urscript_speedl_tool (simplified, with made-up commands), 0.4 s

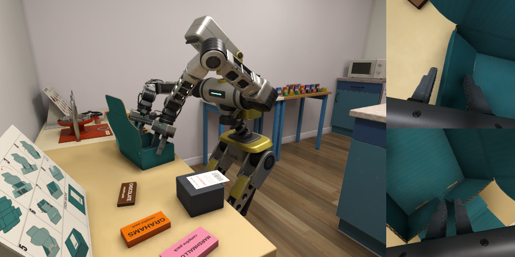R -291 354 1050, -35 92 -15, -84 -39 -37, 14. L -164 362 879, -36 90 -27, -62 -1 79, 45. Base. Camera 432, 0 29 96, 100 2 0

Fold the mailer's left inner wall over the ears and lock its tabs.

right: speedl(in_tool([0.000, 0.000, 0.000, 0.00, 0.00, 0.00]), a=5)
right: rq_move(222)
left: speedl(in_tool([-0.010, -0.001, 0.054, 0.00, 0.00, 0.02]), a=5)
left: rq_move(209)
set_base([0.000, 0.000, 0.002])
